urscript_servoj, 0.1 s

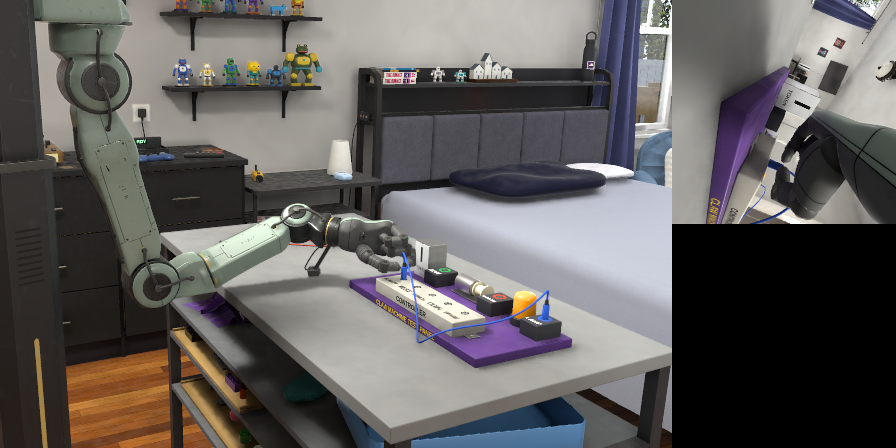R joints 17 7 104 -63 -53 -21, 562 -367 76, -18 -96 -22, 97 -21 9, 2, tips 23 40 129, 25 69 132, 8 54 76, -14 52 67. Torso joints 534. Base. Camera -614 -1278 536, 70 67 -24, 69 -72 2
servoj([0.3042, 0.1261, 1.8080, -1.1042, -0.9307, -0.3621])
rq_move(250)
set_thumb([0.023, 0.040, 0.129])
set_index([0.025, 0.069, 0.132])
set_middle([0.008, 0.054, 0.076])
set_ring([-0.014, 0.052, 0.067])
set_torso([0.534])
set_base([0.000, 0.000, 0.0000])

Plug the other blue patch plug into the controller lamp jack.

servoj([0.2417, 0.1671, 1.8550, -1.1129, -1.0616, -0.3319])
rq_move(243)
set_thumb([0.022, 0.040, 0.129])
set_index([0.025, 0.072, 0.131])
set_middle([0.008, 0.053, 0.084])
set_ring([-0.014, 0.051, 0.073])
set_base([0.000, 0.000, 0.0002])
